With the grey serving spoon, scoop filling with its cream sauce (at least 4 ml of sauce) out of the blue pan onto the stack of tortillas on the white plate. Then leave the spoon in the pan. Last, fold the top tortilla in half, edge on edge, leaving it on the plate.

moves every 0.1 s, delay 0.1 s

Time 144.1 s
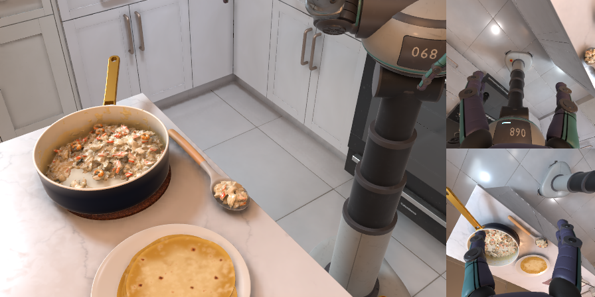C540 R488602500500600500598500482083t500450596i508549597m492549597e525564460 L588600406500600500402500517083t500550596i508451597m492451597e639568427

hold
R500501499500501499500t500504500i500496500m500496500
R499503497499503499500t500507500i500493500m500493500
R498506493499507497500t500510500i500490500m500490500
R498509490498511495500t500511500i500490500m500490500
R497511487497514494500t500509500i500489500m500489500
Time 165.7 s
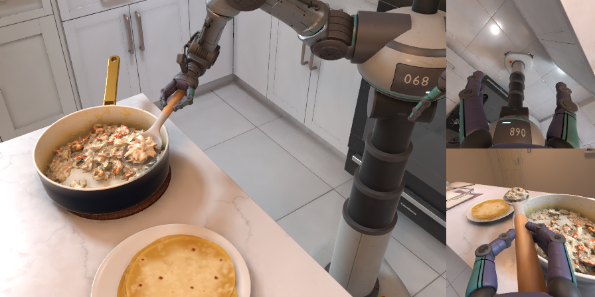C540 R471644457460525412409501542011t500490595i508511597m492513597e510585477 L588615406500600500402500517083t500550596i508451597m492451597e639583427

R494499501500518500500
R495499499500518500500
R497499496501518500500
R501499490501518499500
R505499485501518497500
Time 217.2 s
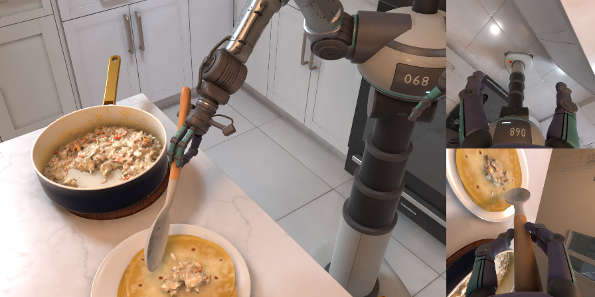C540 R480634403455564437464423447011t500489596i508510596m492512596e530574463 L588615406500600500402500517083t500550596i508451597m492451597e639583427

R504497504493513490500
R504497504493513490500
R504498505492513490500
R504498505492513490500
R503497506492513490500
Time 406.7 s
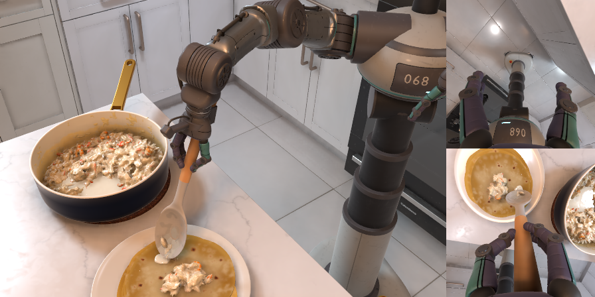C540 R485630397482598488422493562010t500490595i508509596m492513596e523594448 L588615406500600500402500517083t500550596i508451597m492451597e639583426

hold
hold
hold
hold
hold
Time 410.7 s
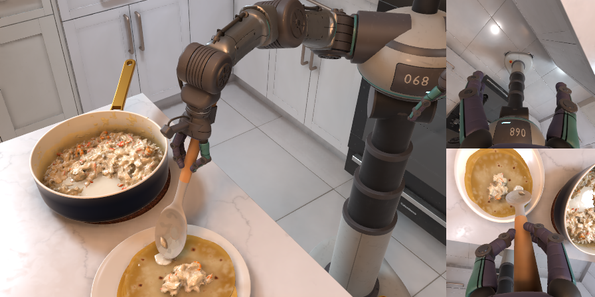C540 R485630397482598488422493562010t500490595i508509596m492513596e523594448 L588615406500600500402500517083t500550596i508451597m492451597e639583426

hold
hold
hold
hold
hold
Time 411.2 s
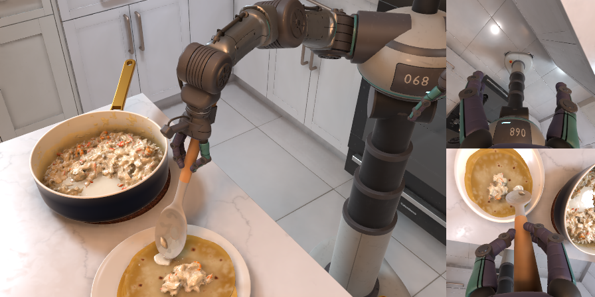C540 R485630397482598488422493562010t500490595i508509596m492513596e523594448 L588615406500600500402500517083t500550596i508451597m492451597e639583426

hold
hold
hold
hold
hold
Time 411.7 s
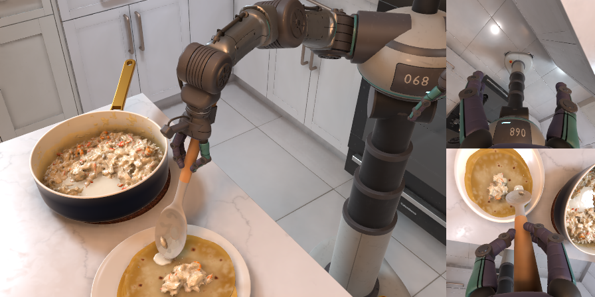C540 R485630397482598488422493562010t500490595i508509596m492513596e523594448 L588615406500600500402500517083t500550596i508451597m492451597e639583426

hold
hold
hold
hold
hold
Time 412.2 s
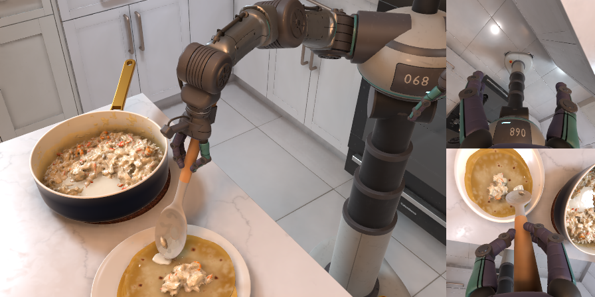C540 R485630397482598488422493562010t500490595i508509596m492513596e523594448 L588615406500600500402500517083t500550596i508451597m492451597e639583426

hold
hold
hold
hold
hold
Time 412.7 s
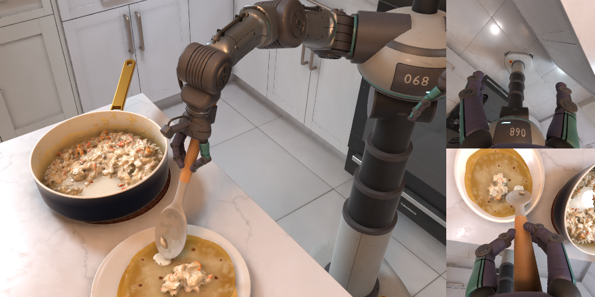C540 R485630397482598488422493562010t500490595i508509596m492513596e523594448 L588615406500600500402500517083t500550596i508451597m492451597e639583426

hold
hold
hold
hold
hold
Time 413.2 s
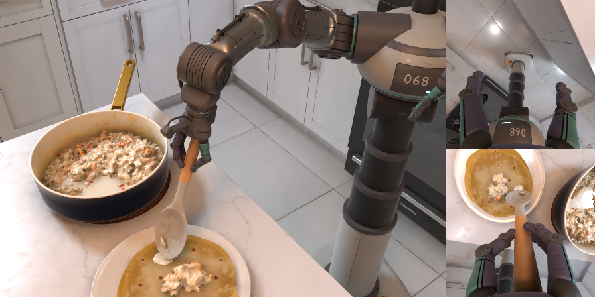C540 R485630397482598488422493562010t500490595i508509596m492513596e523594448 L588615406500600500402500517083t500550596i508451597m492451597e639583426

hold
hold
hold
hold
hold
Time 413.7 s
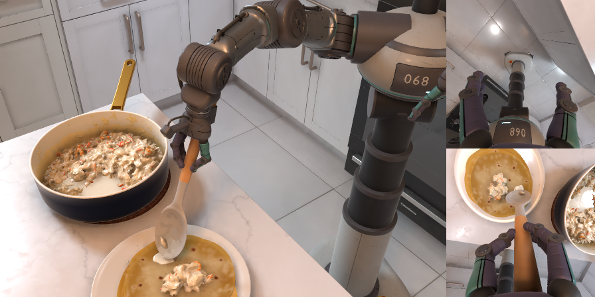C540 R485630397482598488422493562010t500490595i508509596m492513596e523594448 L588615406500600500402500517083t500550596i508451597m492451597e639583426

hold
hold
hold
hold
hold
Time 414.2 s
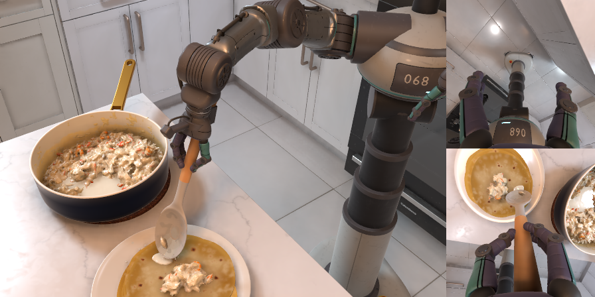C540 R485630397482598488422493562010t500490595i508509596m492513596e523594448 L588615406500600500402500517083t500550596i508451597m492451597e639583426

hold
hold
hold
hold
R501496503498501501500
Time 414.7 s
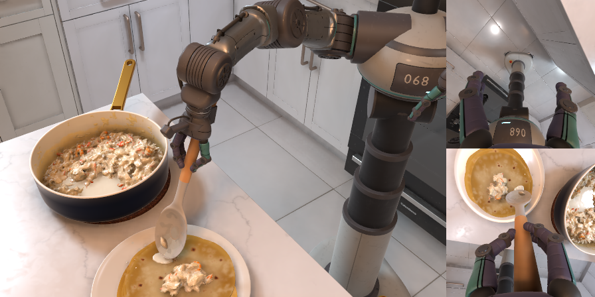C540 R485630397482598488422493562010t500490595i508509596m492513596e523594448 L588615406500600500402500517083t500550596i508451597m492451597e639583426

R502493508496502504500
R505488515492503507500
R506484520489505509500e505460538
R503483524489508509500e507467537
R498484526491510508500
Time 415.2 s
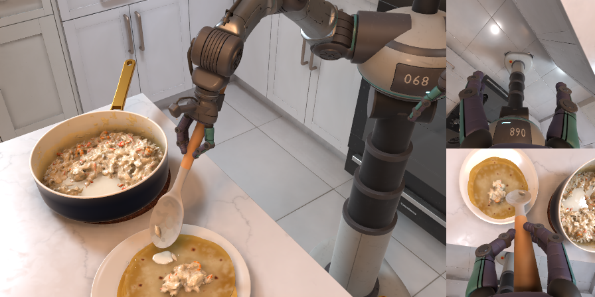C540 R486625402472594478426494567010t500490595i508509596m492513596e524579460 L588615406500600500402500517083t500550596i508451597m492451597e639583426

R491485527494513507500
R485486529496516505500
R482488531497516504500
R480490534498515502500
R478494538500513499500
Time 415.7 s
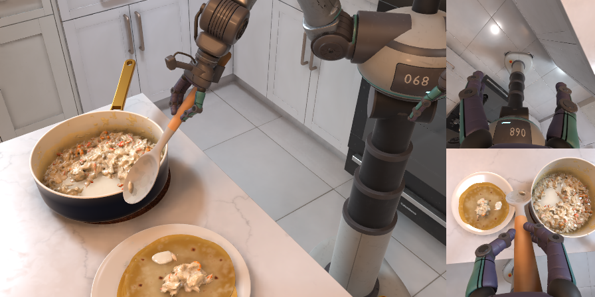C540 R480618417456587477446495584010t500490595i508509596m492513596e529570473 L588615406500600500402500517083t500550596i508451597m492451597e639583426

R476500540502511497500
R477509537503509496500
R480519531503506495500
R485529522503503494500e489508497
R489535514503501494500e492508487
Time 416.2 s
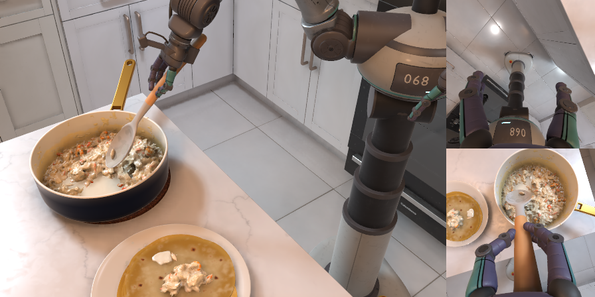C540 R468621437457590488462495592010t500490595i508509596m492513596e524570481 L588615407500600500402500517083t500550596i508451597m492451597e639583426

R493533507e492508488
R497528503501500499500
R499520501
R501512500
R505511501497500505500
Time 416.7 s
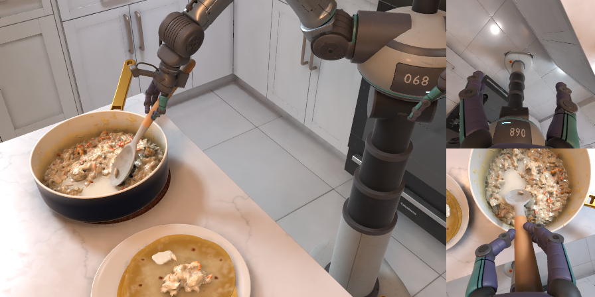C540 R464637441462592491463494593010t500490595i508509596m492513596e520574476 L588615407500600500402500517083t500550596i508451597m492451597e639583426

R509513502495500511500
R510516503494499514500
R509520503493498515500t500518491i500486492m500480490
R504521500493498515500t500517492i500487493m500481491
R499520497493497514500
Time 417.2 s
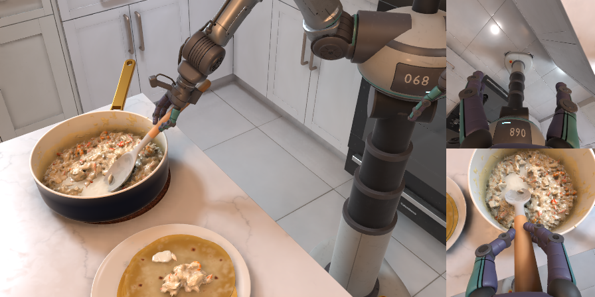C540 R468645442445582482463495593010t500490595i508509596m492513596e528572467 L588615407500600500402500517083t500550596i508451597m492451597e639583426

R492517495494496512500
R489513494495496510500t500518491
R493511496496497508500
R500509500496499507500m500482491
R505505502495500508500t500520489m500481491
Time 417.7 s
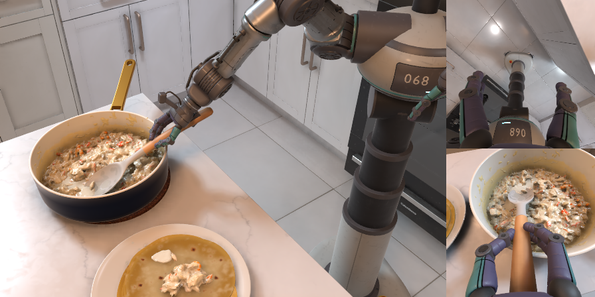C540 R465654440431566471458496591010t500489596i508509596m492513596e529582451 L588615407500600500402500517083t500550596i508451597m492451597e639583426

R506501503495500510500t500519490m500482491e510514482
R507496503494500512500i500488494e511514483
R507494503493500512500e510512487
R505496503496500508500
hold
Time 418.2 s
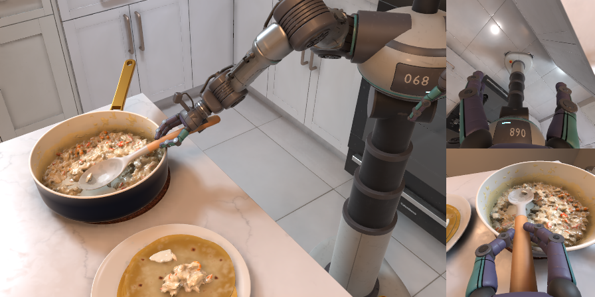C540 R468654441420548465459498591010t500489596i508509596m492513596e534590443 L588615406500600500402500517083t500550596i508451597m492451597e639583426

hold
R500499500
hold
hold
hold
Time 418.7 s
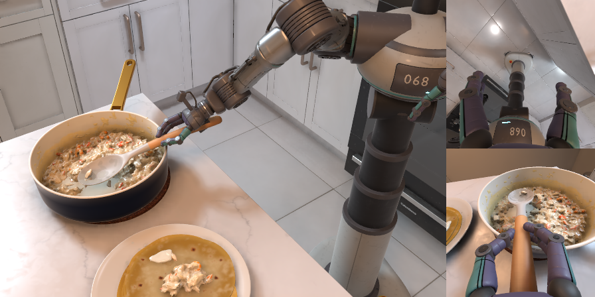C540 R468653441418546465459498591010t500489596i508509596m492513596e535590442 L588615406500600500402500517083t500550596i508451597m492451597e639583426

hold
R502492503503500494500
R504485507506500487500
R505484510508500484500
R504487510508500484500
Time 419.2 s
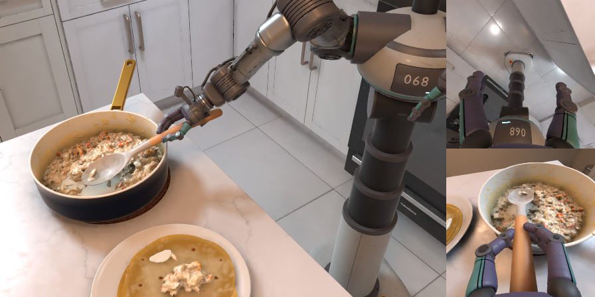C540 R469651443423555467459498591010t500489596i508509596m492513596e535584447 L588615406500600500402500517083t500550596i508451597m492451597e639583426

R500493506508500486500t500520489i500487494m500481491
R497499501507500488500t500523486i500485492m500479489
R497503499t500525484i500483491m500478488
R498505499t500526483i500482490m500477487
R495507494499500502500
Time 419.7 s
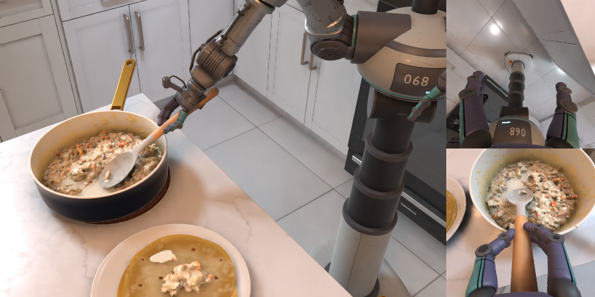C540 R469648445438575475458496591010t500489596i508509596m492513596e531574462 L588615407500600500402500517083t500550596i508451597m492451597e639583426

R491508489498500504500
R489509488497500506500
R490510489496500507500t500520489i500487494m500481491
R496510493496500507500t500519490i500488495m500482492
R502509499496500507500e506517479
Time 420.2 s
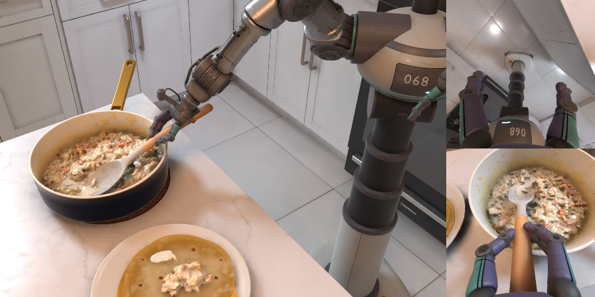C540 R464653440432568472459496591010t500489596i508509596m492513596e530581453 L588615406500600500402500517083t500550596i508451597m492451597e639583426

R505505503496500508500e508515481
R507501503495499509500e509514484
R508497504494499511500
R508493505494500511500
R506488506499500502500
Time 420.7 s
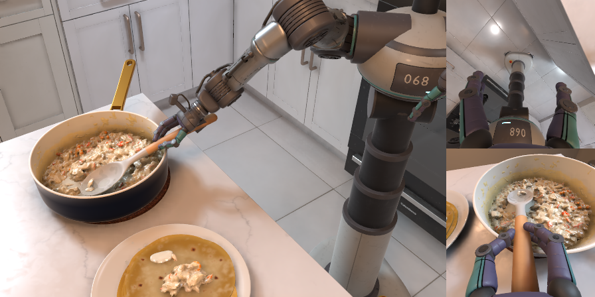C540 R467655441422553466458497591010t500489596i508509596m492513596e534590443 L588615406500600500402500517083t500550596i508451597m492451597e639583426

R505484507505500491500
R506484509507501485500
R505486510508501484500t500522488i500486493m500479490
R500493506508500485500t500524485i500484492m500478488
R496500501507500488500t500526483i500482490m500476487
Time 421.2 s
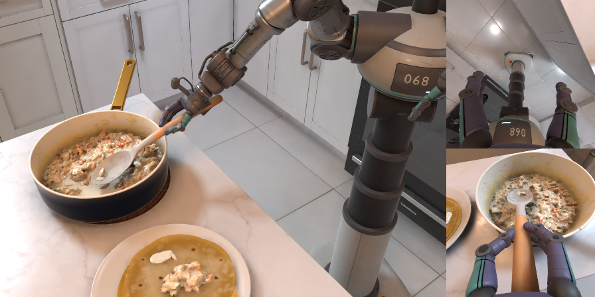C540 R470648445430566471459497591010t500489596i508509596m492513596e535577453 L588615406500600500402500517083t500550596i508451597m492451597e639583426

R496504500504500493500
R498505499t500525483
R495506494499500502500
R491507489498500505500
R489509487497499506500
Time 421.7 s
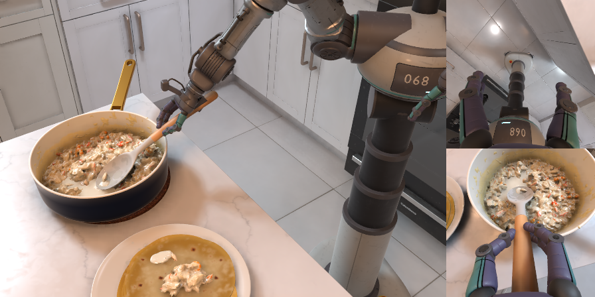C540 R468650444438574475458496591010t500490596i508509596m492513596e530576459 L588615407500600500402500517083t500550596i508451597m492451597e639583426

R491511488496499507500t500523485i500484492m500478488e500522475
R496511494496500507500t500519490i500488495m500482491e504522475
R502509499496500507500
R505505502495500508500
R506501504495500509500
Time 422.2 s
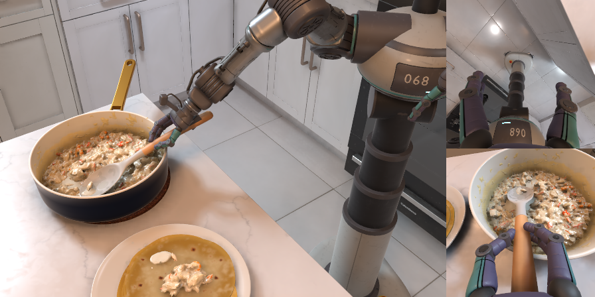C540 R465655440429563470459496591010t500489596i508509596m492513596e532586447 L588615406500600500402500517083t500550596i508451597m492451597e639583426

R507497504494500511500
R507494504494500512500
R505495503496500508500
hold
hold
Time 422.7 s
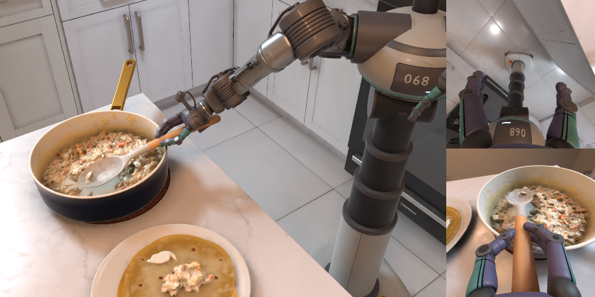C540 R468654442419546465459498591010t500489596i508509596m492513596e536593440 L588615406500600500402500517083t500550596i508451597m492451597e639583426

hold
Rt500520488i500487494m500480490
Rt500521488
hold
Rt500521487i500486493
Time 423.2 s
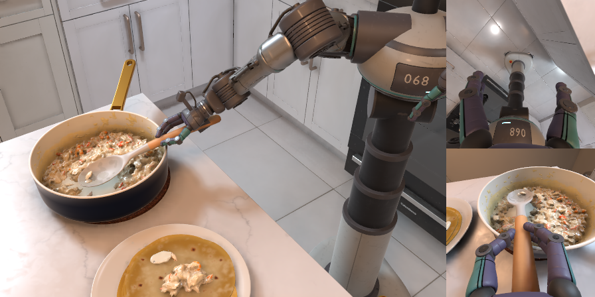C540 R468654442419546465459498591010t500489596i508509596m492513596e536593440 L588615406500600500402500517083t500550596i508451597m492451597e639583426

Rt500522487m500479489
Rt500522486
Rt500523486i500485493m500478489
Ri500485492m500478488
Rt500523485i500484492m500477488
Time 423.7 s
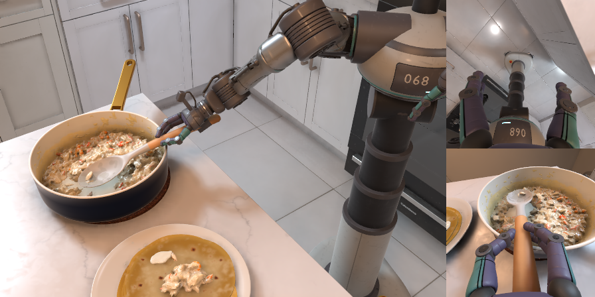C540 R468654442419546465459498591010t500490596i508509596m492513596e536593440 L588615406500600500402500517083t500550596i508451597m492451597e639583426

hold
Rt500524484i500483491m500477487
Rm500476487
Rt500525484
Rt500525483
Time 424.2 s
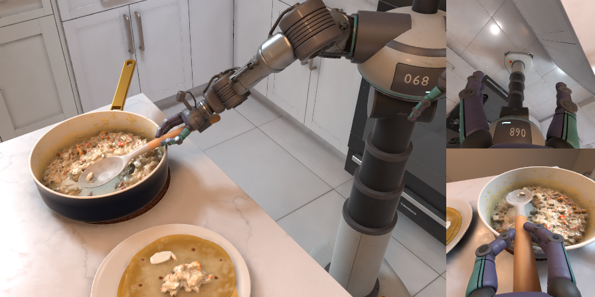C540 R468654442419546465459498591010t500490596i508509596m492513596e536593440 L588615406500600500402500517083t500550596i508451597m492451597e639583426

hold
hold
hold
hold
hold
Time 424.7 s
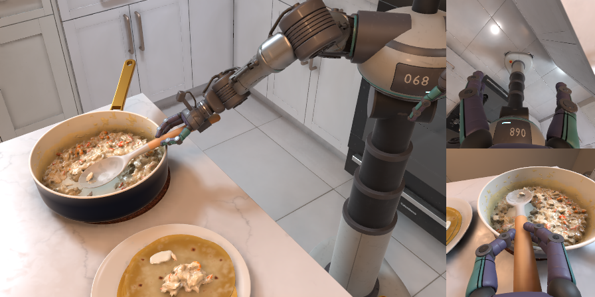C540 R468654442419546465459498591010t500490595i508509596m492513596e536593440 L588615406500600500402500517083t500550596i508451597m492451597e639583426

hold
hold
hold
hold
hold
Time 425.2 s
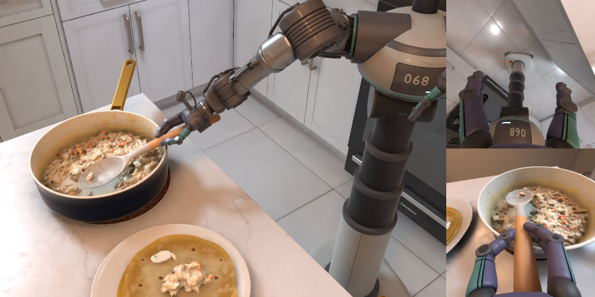C540 R468654442419546465459498591010t500490595i508509596m492513596e536593440 L588615406500600500402500517083t500550596i508451597m492451597e639583426

hold
hold
hold
hold
hold
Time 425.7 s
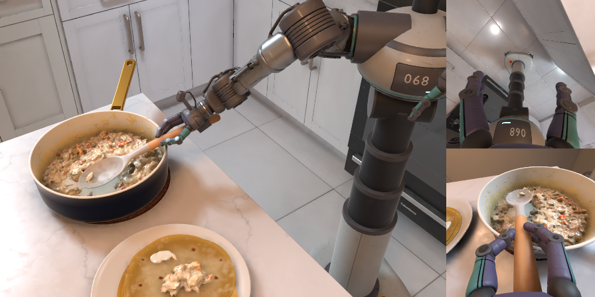C540 R468654442419546465459498591010t500490595i508509596m492513596e536593440 L588615406500600500402500517083t500550596i508451597m492451597e639583426

hold
hold
hold
hold
hold
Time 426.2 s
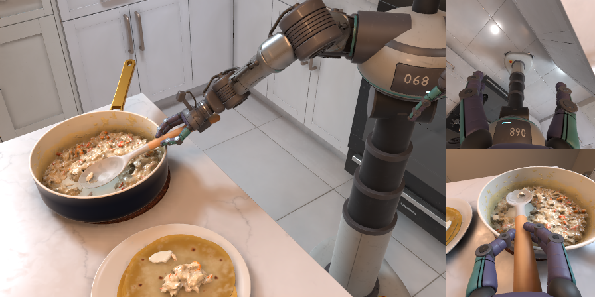C540 R468654442419546465459498591010t500490595i508509596m492513596e536593440 L588615406500600500402500517083t500550596i508451597m492451597e639583426

hold
hold
hold
hold
hold
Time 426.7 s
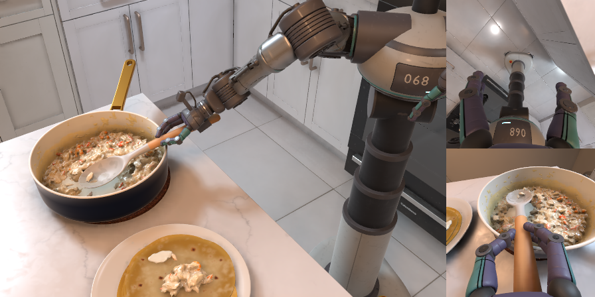C540 R468654442419546465459498591010t500490595i508509596m492513596e536593440 L588615406500600500402500517083t500550596i508451597m492451597e639583426

hold
hold
hold
hold
hold
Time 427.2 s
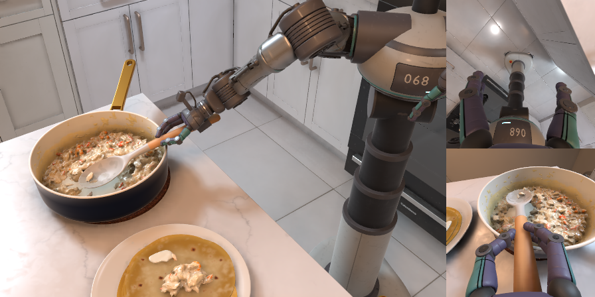C540 R468654442419546465459498591010t500490595i508509596m492513596e536593440 L588615406500600500402500517083t500550596i508451597m492451597e639583426

hold
hold
hold
R501498501
R503491505503497494500
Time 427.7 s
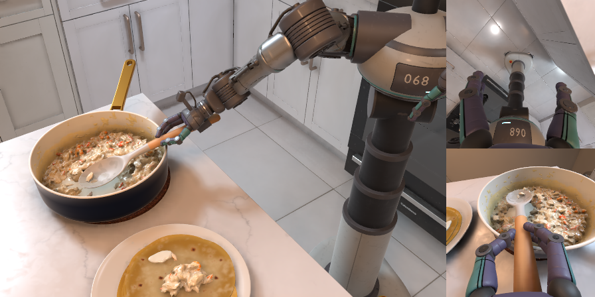C540 R468654442419546465459498591010t500490595i508509596m492513596e536593440 L588615406500600500402500517083t500550596i508451597m492451597e639583426

R506485509506495487500
R507485512507497483500e499462532
R505487511508499483500
R499491505508500483500
R494496501508500485500
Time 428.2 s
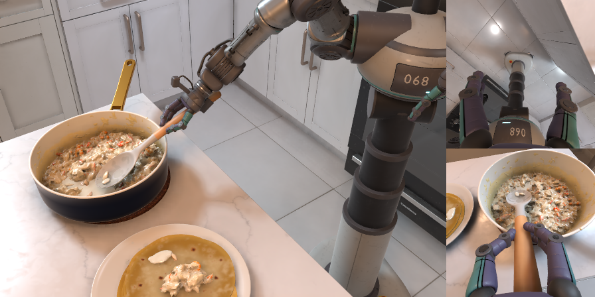C540 R470648446433566467454499589010t500490595i508509596m492513596e535577453 L588615407500600500402500517083t500550596i508451597m492451597e639583426

R494500500505500492500
R497503499502500498500
R495506493500500502500m500475486
R491508488498500504500
R491512487496500507500
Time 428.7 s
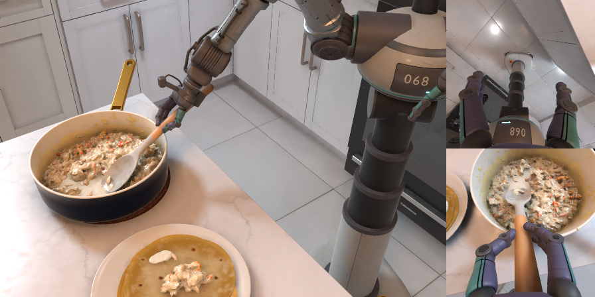C540 R468648445442576472454498589010t500490595i508509596m492513596e529574464 L588615407500600500402500517083t500550596i508451597m492451597e639583426

R493515489494500510500
R498514494495499510500
R503510500496499508500e508522475
R505505503496500508500
R507501503495500509500
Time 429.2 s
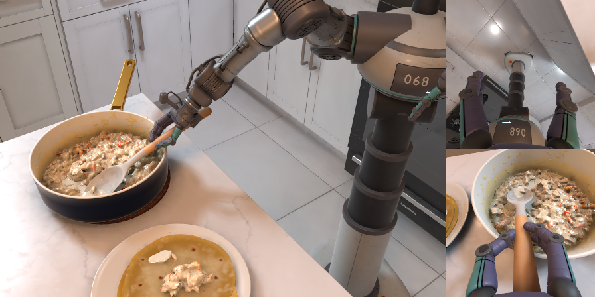C540 R465655441431564466454498589010t500490595i508509596m492513596e532587446 L588615406500600500402500517083t500550596i508451597m492451597e639583426

R508497503494500511500
R507494504494500512500
R504495503496500508500
R502498501498500503500
hold
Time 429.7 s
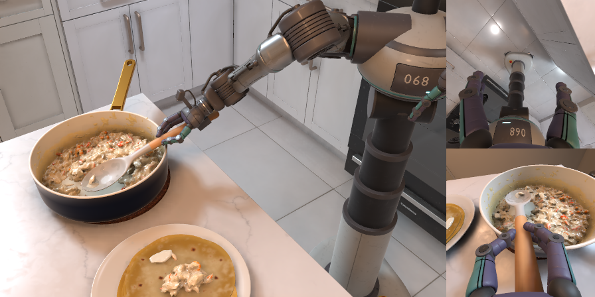C540 R468653442421547461455499589010t500490595i508509596m492513596e536593440 L588615406500600500402500517083t500550596i508451597m492451597e639583426

hold
hold
hold
hold
hold
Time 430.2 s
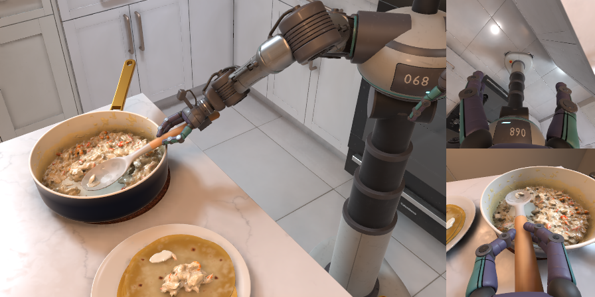C540 R468653442420546460455499589010t500490595i508509596m492513596e536594440 L588615406500600500402500517083t500550596i508451597m492451597e639583426

hold
hold
hold
hold
hold
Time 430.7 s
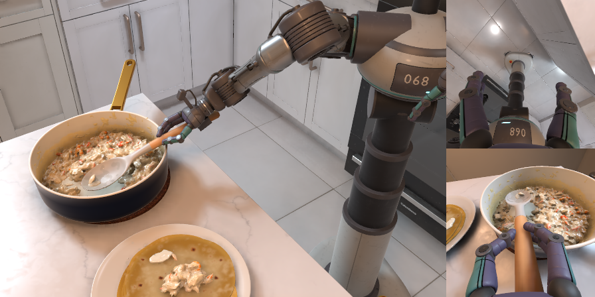C540 R468653442420546461455499589010t500490595i508509596m492513596e536594440 L588615406500600500402500517083t500550596i508451597m492451597e639583426

hold
hold
R500492504502502494500
R501485508505505488500
R504484510507504485500
